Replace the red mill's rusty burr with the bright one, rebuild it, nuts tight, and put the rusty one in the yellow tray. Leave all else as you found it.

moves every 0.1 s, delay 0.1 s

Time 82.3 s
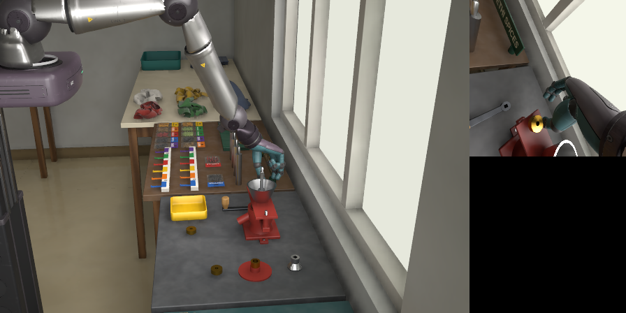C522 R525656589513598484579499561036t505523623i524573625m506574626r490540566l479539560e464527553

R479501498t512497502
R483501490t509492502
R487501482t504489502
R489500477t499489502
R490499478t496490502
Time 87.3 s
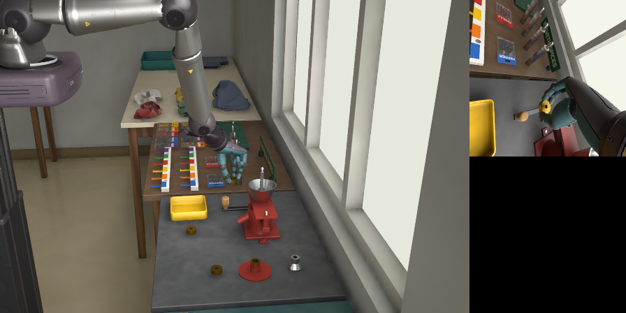C522 R496662600516598489556500583022t515527624i524564625m506564625r490542556l478542551e465529545

R476541518
R487534509
R494524503
R498517500
R499510499
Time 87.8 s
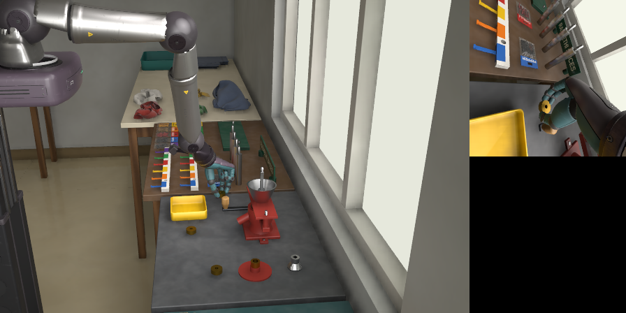C522 R488677606516598489554501584022t515527624i524564625m506564625r490542556l478542551e464543553

R499506499
hold
R499500499
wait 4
R500498500
hold
hold
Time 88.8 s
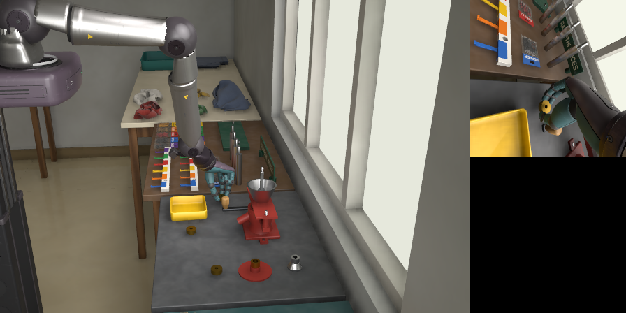C522 R488679606516598489554500584022t515527624i524564625m506564625r490542556l478542551e463546553

hold
R499505500501499500500
R499510501501499501500t501508498i499495499m500495498r500501499
R498511500t500503500i500498500m500498500r500501500
Rt500499500i500501500m500501500r500499500
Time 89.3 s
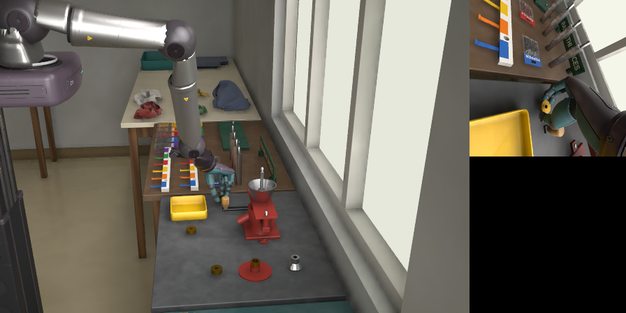C522 R488682606516598490553500585023t515526624i524564625m506564625r490542556l478542551e463548553

R499502499t500497500i500503500m500503500r500499500
Rt500495500i500506500m500505500
Rt500493500i500509500m500509500r500500503l500500503
Rt500497500i500506500m500507500r500499504l500499503
Rm500504500r500499508l501498506
